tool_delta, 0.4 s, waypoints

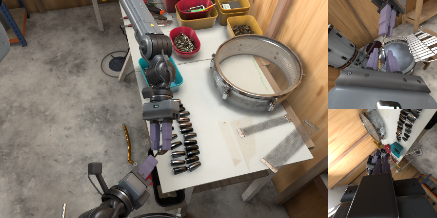R -38 626 260, 45 40 80, -54 83 -12, 7. L -10 648 319, 0 40 -92, -84 50 22, 26. Base. Camera 939, 0 83 56, 100 0 0

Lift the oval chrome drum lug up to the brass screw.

R500500500500500500515 L499500500500500500474
